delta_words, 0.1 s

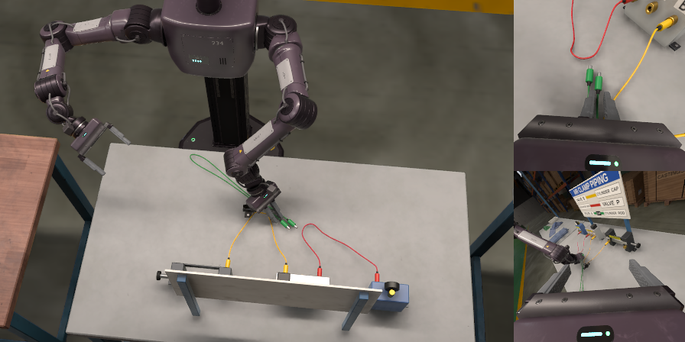R -452 1630 853, 76 39 -52, -65 36 -67, 110. L 50 1935 776, 48 74 -47, -70 0 -71, 15. Base. Camera 1954, -1 90 44, 100 1 0

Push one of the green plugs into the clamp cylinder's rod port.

R right 0 L down 3 tipaway 0 open 19 B500500500
